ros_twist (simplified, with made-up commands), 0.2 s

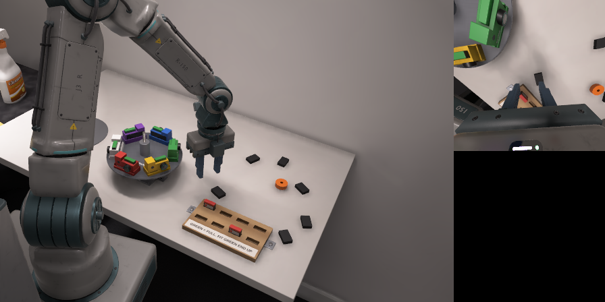R 411 -177 84, 0 0 -100, 68 -73 0, 39. Camera -363 -355 759, 78 14 -61, 23 -97 8

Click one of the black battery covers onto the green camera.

twist: {linear: {x: 0.031, y: -0.095, z: -0.137}, angular: {x: 0.01, y: 0.02, z: 0.39}}
gripper: {position: 0.039}
